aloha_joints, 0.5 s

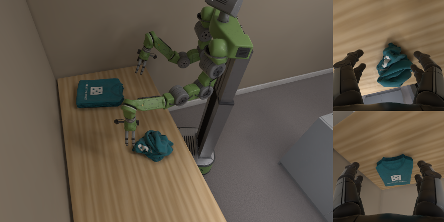R joints -9 -14 67 81 110 156 31, 518 -140 1071, 31 0 -95, 0 100 0, 126, tips 18 -74 147, 18 74 147, -18 74 147, -18 -74 147. L joints 28 10 71 24 48 -131 110, 527 435 989, 0 0 -100, 0 -100 0, 113, tips 18 65 147, 18 -65 147, -18 -65 147, -18 65 147. Torso joints 776. Base. Camera 412 1231 2100, -7 -67 -74, -100 1 8
[0.489, 0.166, 1.235, 0.413, 0.831, -2.286, 1.912, 0.90, 0.018, 0.065, 0.147, 0.018, -0.065, 0.147, -0.018, -0.065, 0.147, -0.018, 0.065, 0.147, -0.155, -0.237, 1.162, 1.408, 1.927, 2.715, 0.536, 1.00, 0.018, -0.074, 0.147, 0.018, 0.074, 0.147, -0.018, 0.074, 0.147, -0.018, -0.074, 0.147, 0.776, 0.000, 0.000, 0.000]

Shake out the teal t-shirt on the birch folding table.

[0.464, 0.092, 1.121, 0.486, 0.716, -2.099, 1.822, 0.84, 0.018, 0.061, 0.147, 0.018, -0.059, 0.147, -0.018, -0.059, 0.147, -0.018, 0.059, 0.147, -0.155, -0.237, 1.162, 1.408, 1.927, 2.715, 0.536, 1.00, 0.018, -0.074, 0.147, 0.018, 0.074, 0.147, -0.018, 0.074, 0.147, -0.018, -0.074, 0.147, 0.776, 0.000, 0.000, 0.000]
